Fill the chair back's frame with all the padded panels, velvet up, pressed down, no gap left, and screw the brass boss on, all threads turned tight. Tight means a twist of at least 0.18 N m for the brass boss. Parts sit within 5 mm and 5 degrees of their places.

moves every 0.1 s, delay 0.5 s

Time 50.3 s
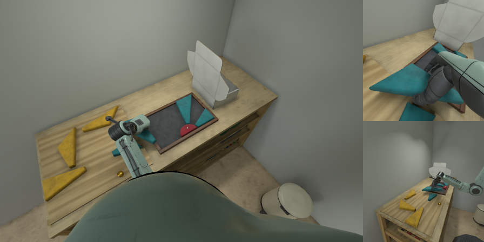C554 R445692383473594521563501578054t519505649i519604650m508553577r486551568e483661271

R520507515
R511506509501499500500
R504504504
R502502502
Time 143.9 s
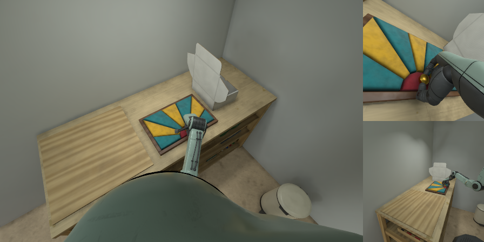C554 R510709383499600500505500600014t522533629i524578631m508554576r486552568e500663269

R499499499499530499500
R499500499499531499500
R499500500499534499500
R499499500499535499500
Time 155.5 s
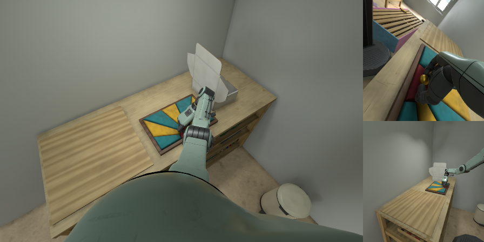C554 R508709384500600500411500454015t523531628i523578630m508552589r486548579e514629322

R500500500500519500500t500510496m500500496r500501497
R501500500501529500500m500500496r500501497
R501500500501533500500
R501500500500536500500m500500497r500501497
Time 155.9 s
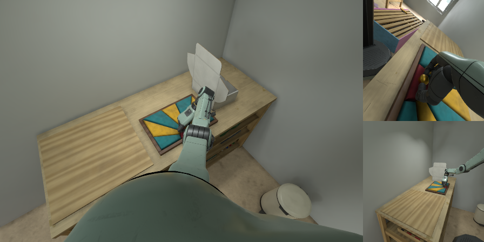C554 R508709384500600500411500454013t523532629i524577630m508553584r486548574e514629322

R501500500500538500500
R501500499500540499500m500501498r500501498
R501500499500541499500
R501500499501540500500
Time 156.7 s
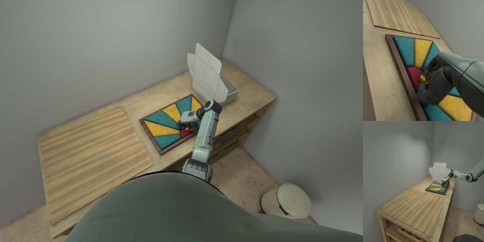C554 R509709384500600499416500555014t522533629i524578631m508553576r486551568e511653292

R500500499500532499500
R500500499500530499500
R500500499500529499500
R500500499500529499500
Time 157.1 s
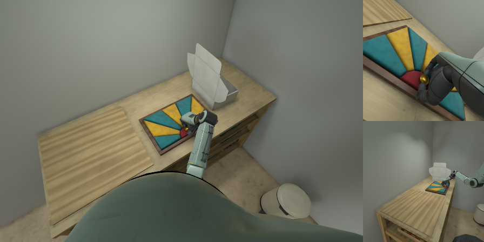C554 R509709384499600500453500588014t522533629i524578631m508554576r486551568e505660277

R499500499500529499500
R499500499500529499500
R499500499499529499500
R499500499499530499500
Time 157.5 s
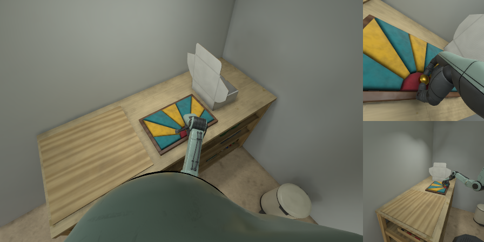C554 R510709383499600500498500600014t522533629i524578631m508554576r486551568e500663269

R499500499499530499500
R499500499499532499500
R499500499499534500500
R499500499499535500500
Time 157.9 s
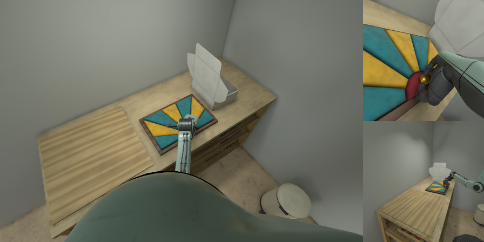C554 R509709383499600500546500589014t522533629i524578631m508554576r486551568e497663268

R499500499499537500500
R498500499499538500500
R498500499498539500500
R498500500498541500500
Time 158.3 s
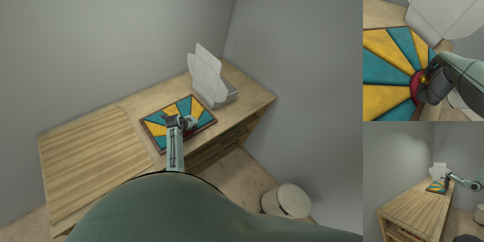C554 R509709383499600501583500555014t522533629i524578631m508554576r486551568e494661275

R498499500499535500500t501506498i501493498r500501500
R499499500t500501500i500499500r500501500
R500499500499500501500t500499500i500501500r500499500
R500499499500491500500r500499500
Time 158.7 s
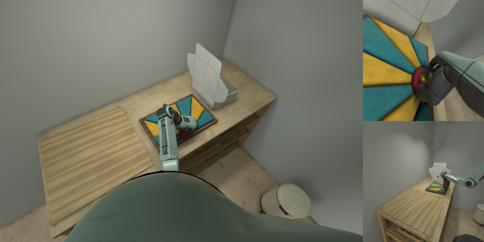C554 R509709382500600501600500499013t523533629i524578631m508554576r486551568e490655290

R500500500500482500500t500499499i500500499
R501500500500470500500t500499499i500501499
R501500500500462500500t500495500i500503500
R501500500500460500500t499494500i499506499m500499505r500499505
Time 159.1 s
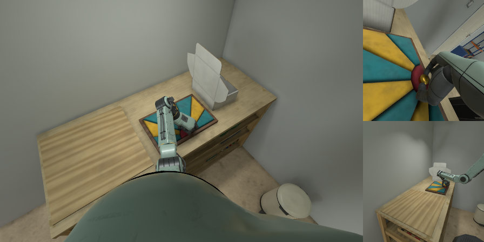C554 R509708382500600500598500480015t523532630i523579631m508554576r486551568e489650300

R501500500501461500500t499496500i499505500m500498508r500499506
R501500501501463500500t499500500i499502500m500498509r500499507
R501500501501465501500t500502500m500500507r500499506
R501500501501467501500m500501505r500499505
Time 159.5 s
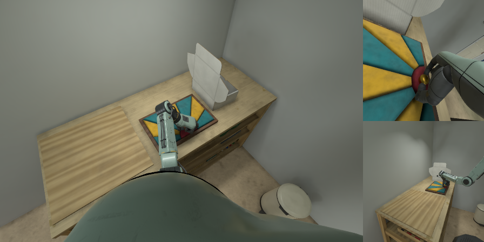C554 R509709382500600499596500527020t523529629i523582631m508553576r486550568e491656287

R501500500501469500500m500501503
R501500500501470500500r500500502
R500501501500471501500m500500501
R500501501500472501500
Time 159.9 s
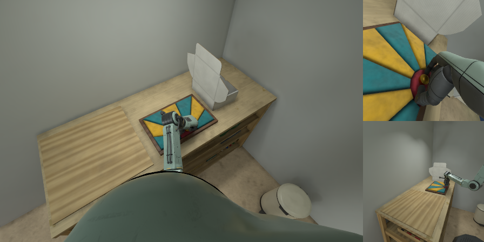C554 R509708383500600499568500574022t522527629i522585631m508552587r487549577e495662274

R500500501501472501500
R500500501500471500500
R500500501500471500500
R500500501500471501500
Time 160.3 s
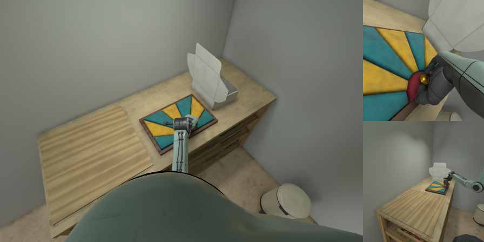C554 R509709383500600499528501596022t522528629i522585631m508552589r487548580e498663268

R500500501500470501500
R500500501500469500500
R500500501500467500500
R500500501499465500500
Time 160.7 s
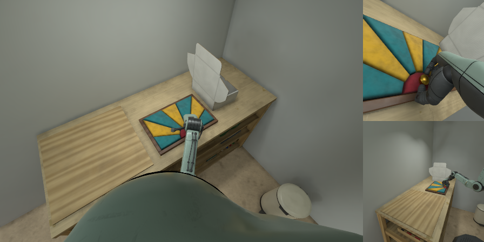C554 R509709383501600500489500599022t522528629i522585631m508552589r487548580e501662270

R499500500499463500500
R499500500499461501500
R499500500499459501500
R499499500499459500500
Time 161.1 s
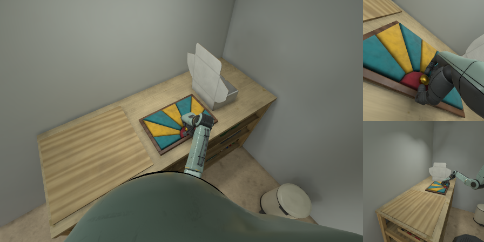C554 R509709384501600501439500579022t522528629i522585631m508552589r487548580e506659279

R499499500499460500500
R499500500499462500500t500503500i500496500
R499500500499464499500t500505500i500495500
R499499500500467499500i501495500
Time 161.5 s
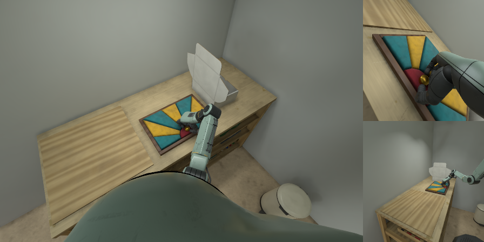C554 R509709384500600501405500530022t522528629i522585631m508552589r487548580e512651295

R499499499500475500500t500501500i501495500
R499499499499484500500t500497500i501495500
R499499499499492499500t500499499i500499499
Rt500504498i500496498m500500498r500500498
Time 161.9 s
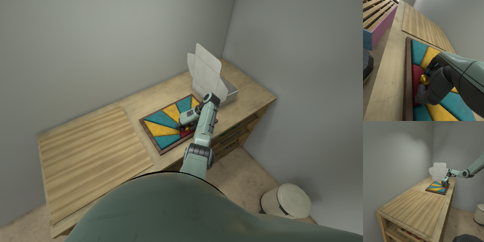C554 R508709384500600500402500480018t522530629i523582630m508552589r487548580e515638313

R501500500500500500500t501510497i501493497m500500496r500500496
Rt501511496i502491496
Rm500500496r500500496
R499500500500501500500t501512496i502488495m500500496r500500497
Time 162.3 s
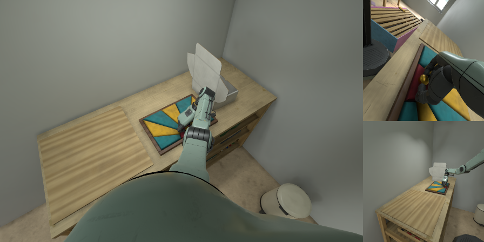C554 R508709384500600500411500454017t522529629i523578630m508552589r487548580e514629321

R500500500500512500500t501512496i502487495m500500496r500500497
R500501500500525500500m500500496r500501497
R501501500500533500500m500500496r500501497
R501501500500536500500
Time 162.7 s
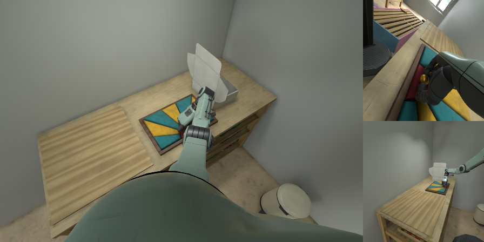C554 R508709384500600500411500454013t523532628i524578630m508552585r487548575e514629322

R501502500500538500500m500501497r500501497
R501502500500540500500
R501501499501541500500
R500501499501541500500t502512495m500501499r500502499
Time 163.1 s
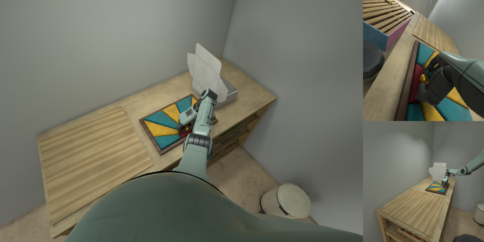C554 R508709384500600500401500484013t522533629i524578630m508552580r487549571e515638313

R500501499500540500500
R500501499500539500500
R500501499501537499500
R500501499501534499500
